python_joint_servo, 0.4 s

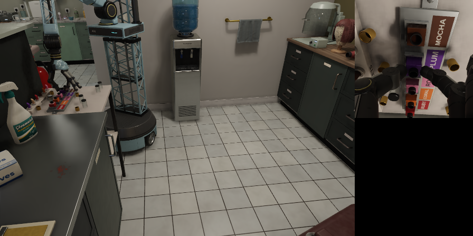R joints 7 53 23 102 -42 21 -77, 758 141 919, 17 9 -98, -52 86 -1, 22, tips 0 -24 175, 30 103 173, 0 21 178, -30 94 176. Torso joints 660. Base. Camera 1719 1396 1486, -78 -37 -50, -41 91 -2
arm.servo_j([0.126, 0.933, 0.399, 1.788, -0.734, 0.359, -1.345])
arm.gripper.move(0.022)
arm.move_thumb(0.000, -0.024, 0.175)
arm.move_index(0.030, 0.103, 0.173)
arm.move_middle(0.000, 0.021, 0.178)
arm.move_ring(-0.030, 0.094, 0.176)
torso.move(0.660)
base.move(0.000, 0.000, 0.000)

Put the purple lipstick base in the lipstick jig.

arm.servo_j([0.120, 0.944, 0.389, 1.784, -0.739, 0.348, -1.341])
arm.gripper.move(0.024)
arm.move_thumb(0.000, -0.025, 0.175)
arm.move_index(0.030, 0.104, 0.173)
arm.move_middle(0.000, 0.022, 0.178)
arm.move_ring(-0.030, 0.095, 0.177)
